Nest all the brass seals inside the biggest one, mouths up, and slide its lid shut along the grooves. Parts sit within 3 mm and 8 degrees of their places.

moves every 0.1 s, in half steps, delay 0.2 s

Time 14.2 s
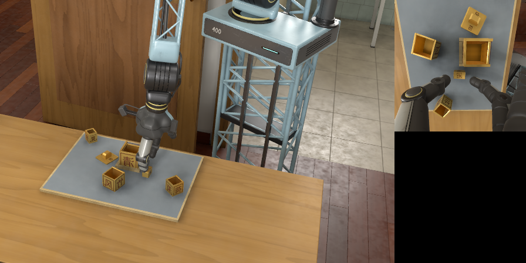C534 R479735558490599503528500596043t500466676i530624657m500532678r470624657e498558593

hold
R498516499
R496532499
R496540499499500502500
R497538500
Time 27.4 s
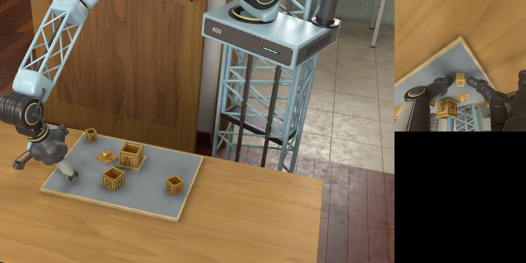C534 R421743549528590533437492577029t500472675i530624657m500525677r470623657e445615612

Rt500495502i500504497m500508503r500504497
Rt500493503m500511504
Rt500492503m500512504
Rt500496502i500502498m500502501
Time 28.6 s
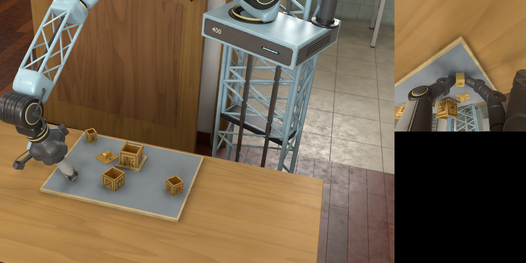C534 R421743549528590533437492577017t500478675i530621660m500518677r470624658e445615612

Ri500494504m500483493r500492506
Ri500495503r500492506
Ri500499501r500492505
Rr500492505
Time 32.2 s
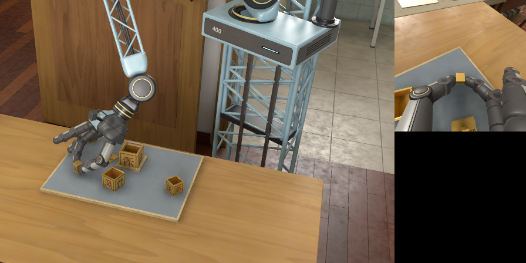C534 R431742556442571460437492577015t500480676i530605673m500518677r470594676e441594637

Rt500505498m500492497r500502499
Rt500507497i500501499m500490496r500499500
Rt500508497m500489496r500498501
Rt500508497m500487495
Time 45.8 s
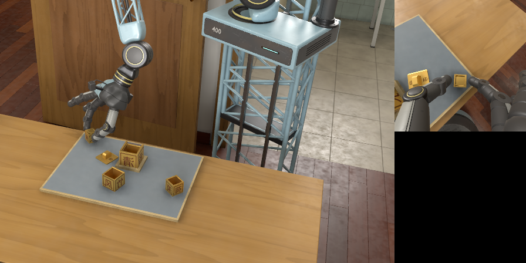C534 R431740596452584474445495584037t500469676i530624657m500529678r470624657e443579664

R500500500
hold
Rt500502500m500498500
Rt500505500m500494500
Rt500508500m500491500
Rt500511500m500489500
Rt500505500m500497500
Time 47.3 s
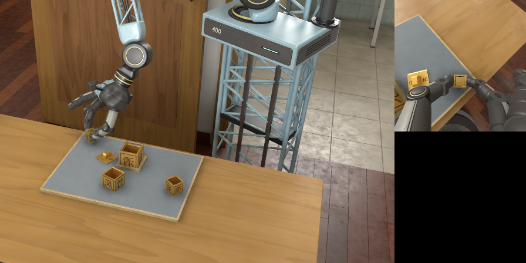C534 R431739596452584474445495584022t500476675i530615665m500521677r470614665e445577664

R557450461i500492505r500492505
R569456452500498500500i500492505r500492505
R577466445i500492505r500492505
R579474445500498500500t500518493i500492504r500494503e523486437
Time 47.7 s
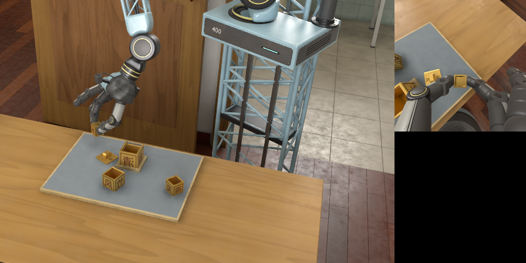C534 R441729590452584474445495584022t500476675i530605671m500521678r470605671e451568655

R581480443e520494434
R582484444500498500500e520498430
R582486444i500497501r500498501e523500427
R583490443500498500500e524504425
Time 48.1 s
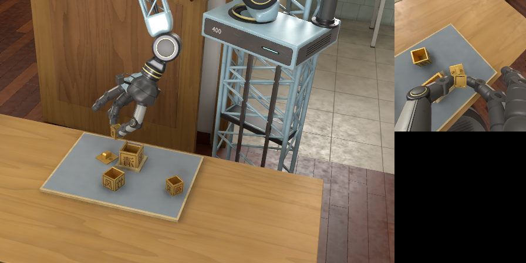C534 R460723576452584473444495583022t500476675i530596675m500521678r470598675e456566641

R583494443501496498500r500497501e524510425
R582496442e525512424
R582498442500498500500e528518421
R583502443500498500500e530522420
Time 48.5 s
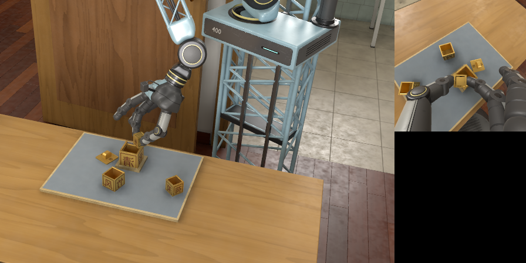C534 R476722566453584472443495582022t500476675i530594676m500521678r470595676e461567624

R583504443e530526420
R579508445500498500500
R570516450
R561520459498498499500
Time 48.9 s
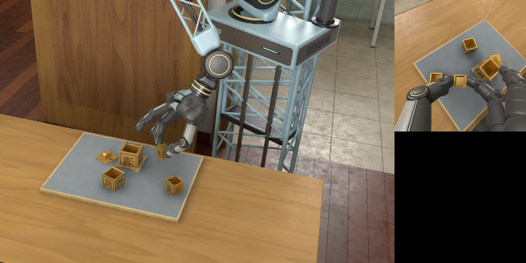C534 R494723553453584472442495581022t500476675i530594676m500521678r470594676e468573607

R541520473498498499500
R520516487
R506510495
hold
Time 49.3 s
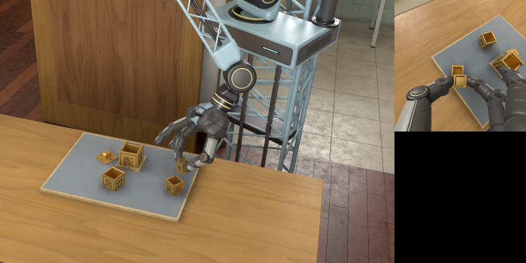C534 R506727546453584471441495581022t500476675i530594676m500521678r470594676e472579596

hold
R500498503
hold
hold
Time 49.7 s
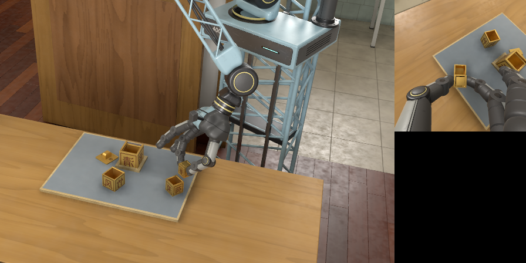C534 R506728545454584471441495581022t500476675i530594676m500521678r470594676e472580596

hold
R486498492
R472500484
R466502482e490504513
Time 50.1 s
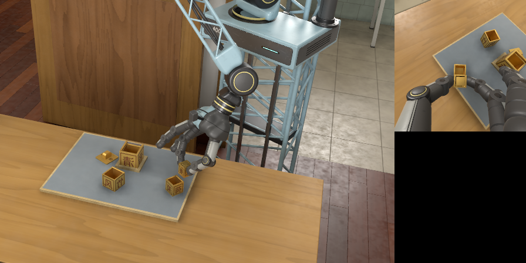C534 R504728544454584471441495581022t500476675i530594676m500521678r470594676e471580596

R470504483e490508510
R481504488e494508505
R494504498e497506500
R500506500e498508496
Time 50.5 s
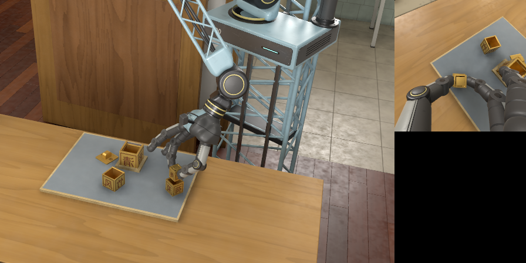C534 R499729541454584471441495581022t500476675i530594676m500521678r470594676e469580598

R502506501e499510494
R500508500
R500510500
R500510500
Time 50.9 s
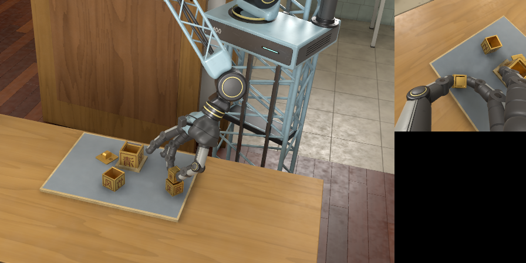C534 R499731541454584471441495581022t500476675i530594676m500521678r470594676e469582598

R500514500
R500516500
R500516500
hold
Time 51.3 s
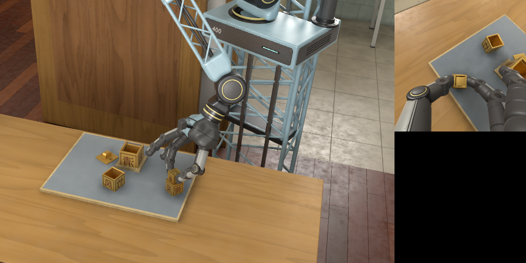C534 R499733541453584471441495581021t500476675i530594676m500521677r470594676e468584596

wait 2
Rt500509497m500485495
R500504500t500501500m500499500
Rt500499500m500501500
hold
Rt500499500
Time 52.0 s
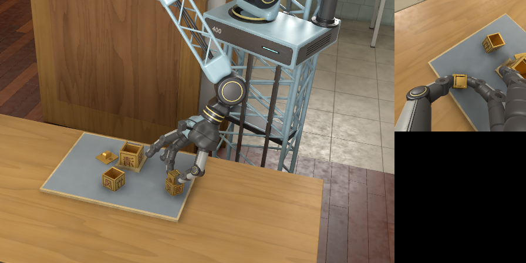C534 R499733541454584471441495581024t500475675i530594676m500522678r470594676e468585596

R499498502t500499500m500500499
R500488503497498498500t500495500i500502499m500505500r500502499
R500478503492498497500t500490500i500515492m500511500r500515492
R498470503492500497500t500490500i500520489r500520489
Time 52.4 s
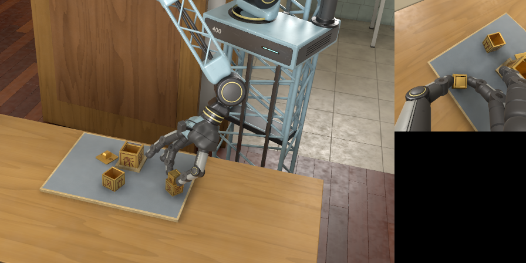C534 R499733541454584471441495581027t500474675i530594676m500523678r470594676e468584597

R498468503t500494500m500506500r500520488
R492472507i500515490r500516489
R488482516i500512491r500511491
R480490523i500509492r500508494
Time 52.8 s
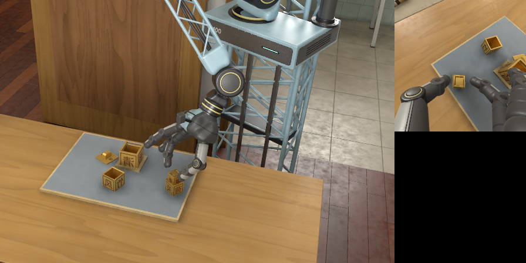C534 R499727542456583467440500580045t500465675i530613666m500533678r470614665e468578602

R481498526i500505495e485494526
R484504521e484502521
R488508516i500502498r500501499e486504512
R494510508r500501499
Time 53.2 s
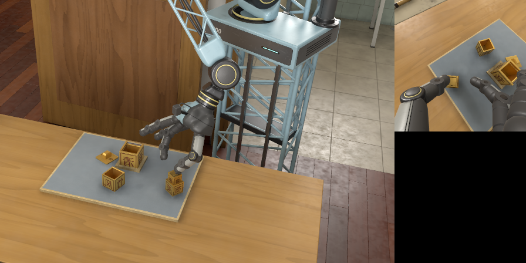C534 R495726546456583467440500580045t500465675i530623658m500533678r470624658e465576607

R498510503
R500514500
R500518500
R502522501
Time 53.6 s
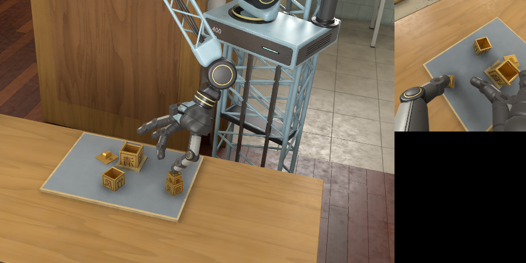C534 R494728548456583467440500580045t500465675i530624657m500533678r470625657e464578607

R499528502503500500500t500501501
R499530502
R502532501
R502530501
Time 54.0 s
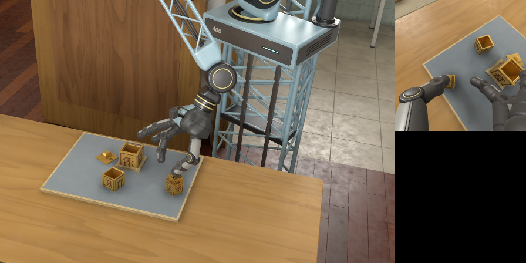C534 R494731547456583466440501580046t500464675i530624657m500533678r470625657e462582606

R500528500
R500520500
hold
Rt500498502
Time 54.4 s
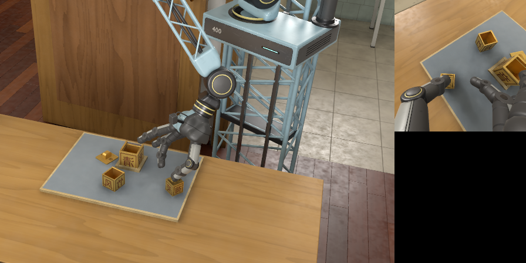C534 R494734547456583466440502580043t500466675i530624657m500533678r470625657e461585604

Rt500497502
hold
Rt500496502
R499514502
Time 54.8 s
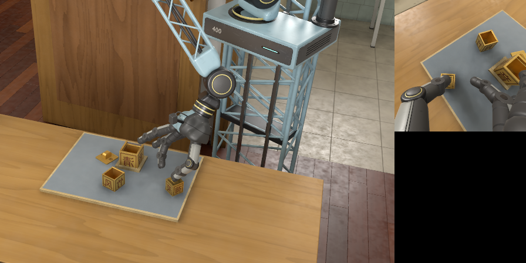C534 R494734547457583465441502580043t500467675i530624657m500533678r470625657e461586605

R499506502t500495502
R500498500
R503494492509500504500
R507492488510500507500t500497501
R514494481t500499500
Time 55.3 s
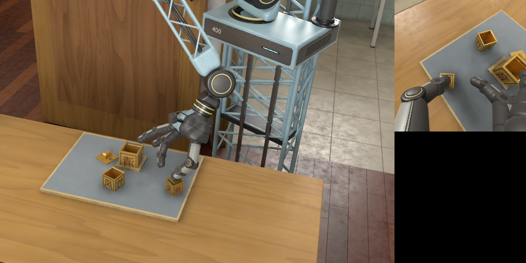C534 R494734548456584467441501580046t500464677i530624657m500533678r470625657e463584604

R520498477503500502500t500502499
R518500476e511510478
R516506479
R510516487
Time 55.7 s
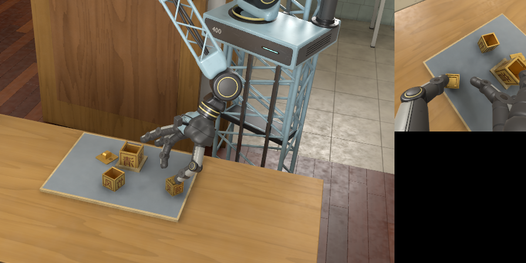C534 R497733543454583470440496580047t500463677i530624657m500533678r470625657e467584598

R504524495
R501522498
R500518500
R500512500
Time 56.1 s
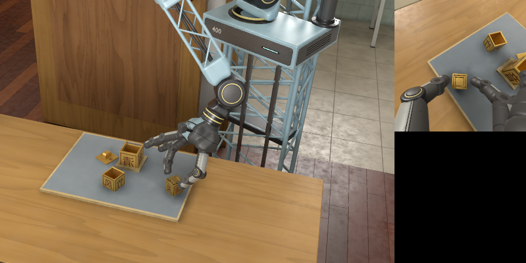C534 R499736541454584471441495580046t500464676i530624657m500533678r470625657e467588595

R500508500
hold
hold
hold
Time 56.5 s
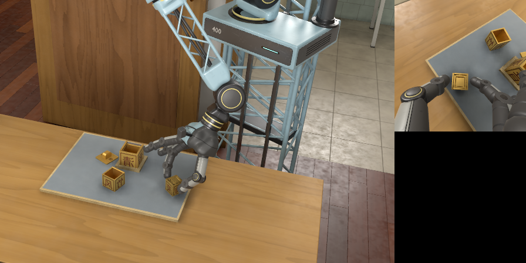C534 R499739541454583470441496580046t500464676i530624657m500533678r470625657e467590594

Rt500504499m500497500
Rt500508499m500494500
Rt500511500m500490500
Rt500512500m500489500
Rt500501499i500500501m500497499
Rt500509496i500497503m500484494r500495504
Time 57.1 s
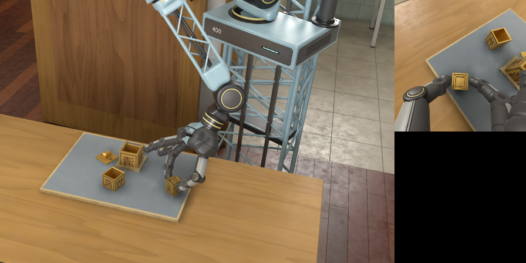C534 R499739541454583470440496580032t500471676i530624657m500527678r470625657e467590594

Rt500518492i500493505m500471487r500493506
Rt500523491i500493506m500466484r500493506
R500492500i500492506r500492506
R499482502t500524491i500492506m500465485r500492506
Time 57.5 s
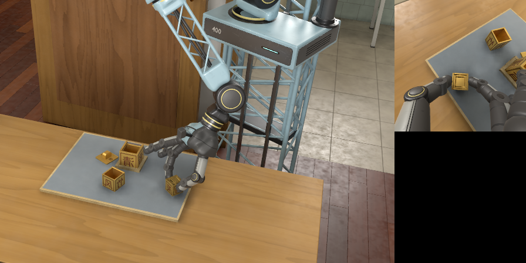C534 R499739541454583470441496580030t500472675i530619661m500525677r470619662e467590594

R490464503500496500500i500492506r500492506
R476444509500490500500i500492505r500492505
R452436517500482500500i500492505r500492505
R423446525500476500500i500492505r500492505e474430603
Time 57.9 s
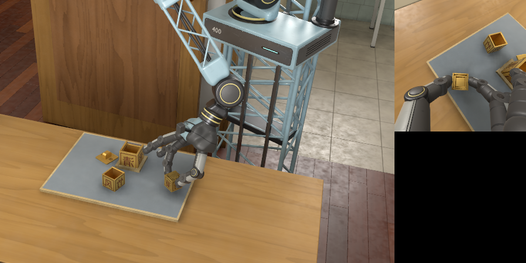C534 R496732541455583469438495578030t500472675i530610668m500525677r470610668e467582599

R404464530501472498500i500492505m500465484r500492505
R396482532500470497500i500492504r500492504
R401494531498472499500
R411502528500476500500i500495502
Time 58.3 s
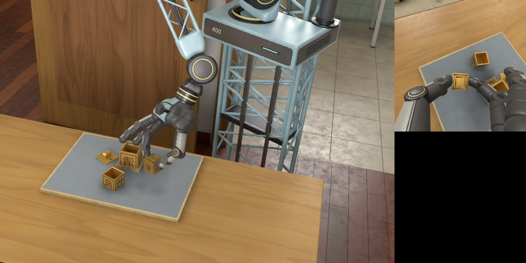C534 R475724548463584460422496562030t500472675i530599674m500525677r470599675e461570622

R431506521500482500500i500496502r500497501
R455504513
R477502507
hold
